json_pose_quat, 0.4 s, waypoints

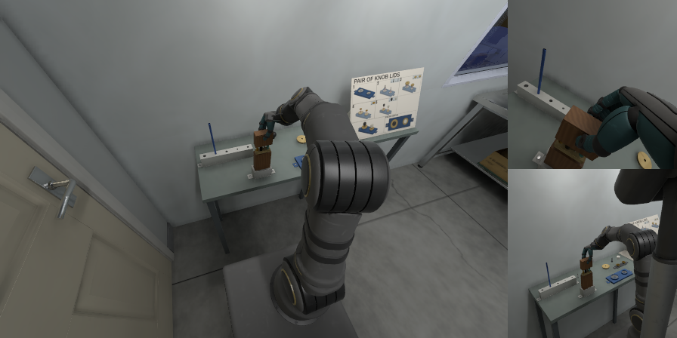R 518 -44 1006, 1 33 -94, 100 -2 0, 20, tips 11 21 104, 19 53 105, 3 53 106. Camera 14 137 1450, 62 -18 -77, -28 -96 0
{"arm": {"position": [0.518, -0.044, 1.006], "rotation": [0.117, -0.703, -0.690, -0.122], "gripper": 0.020, "thumb": [0.011, 0.021, 0.104], "index": [0.019, 0.053, 0.105], "middle": [0.003, 0.053, 0.106]}}

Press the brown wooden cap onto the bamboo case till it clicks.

{"arm": {"position": [0.515, -0.046, 0.984], "rotation": [0.106, -0.699, -0.692, -0.145], "gripper": 0.005, "thumb": [0.014, 0.049, 0.094], "index": [0.017, 0.035, 0.098], "middle": [0.003, 0.042, 0.101]}}
